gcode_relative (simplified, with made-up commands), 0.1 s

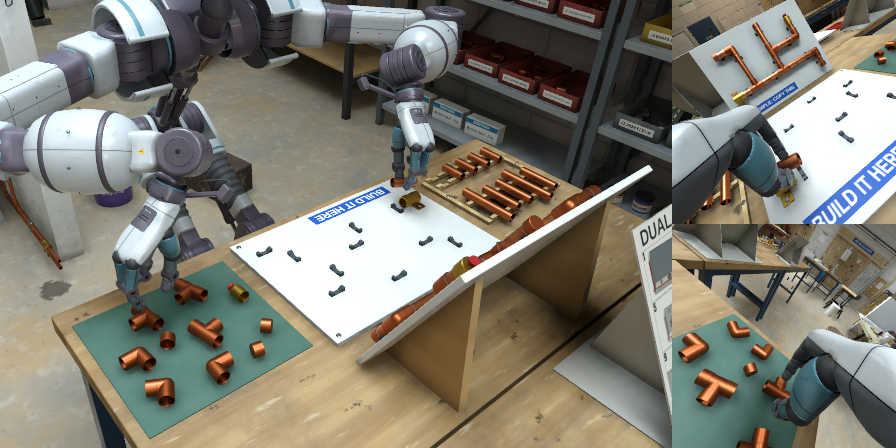R 660 -458 870, 0 0 -100, 16 -99 0, 20, tips 21 30 153, 22 87 155, 9 55 93. L 676 155 888, 0 -13 -99, -97 22 -3, 6, tips 22 -40 153, 24 -76 154, 9 -56 79. Base. Camera 1481 -784 1607, -61 55 -57, 65 76 4

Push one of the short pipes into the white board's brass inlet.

T2 G91 G1 X1.2 Y-8.4 Z-4.2 A-0.6 B0.8 C3.6 S0.0
